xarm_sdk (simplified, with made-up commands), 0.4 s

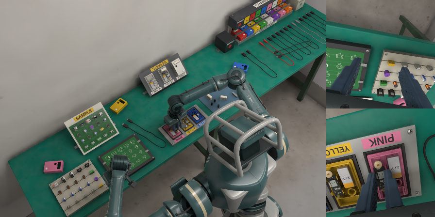R 442 -18 44, 0 1 -100, 0 100 1, 12. L 344 392 133, 22 14 -97, -1 99 14, 60. Base. Camera -282 543 1474, 49 -33 -81, -60 -80 -3
right.set_servo_cartesian([441.7, -18.2, 43.8, 179.5, -0.3, -179.8])
right.set_gripper_position(95)
left.set_servo_cartesian([343.9, 391.7, 132.7, 172.0, 12.4, 178.7])
left.set_gripper_position(466)
base.move(0.0, 0.0, 0.0)

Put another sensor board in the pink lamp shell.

right.set_servo_cartesian([441.7, -18.1, 46.9, 179.7, -0.7, -179.8])
right.set_gripper_position(211)
left.set_servo_cartesian([343.8, 391.8, 132.5, 172.0, 12.4, 178.7])
base.move(0.1, -0.1, 0.0)
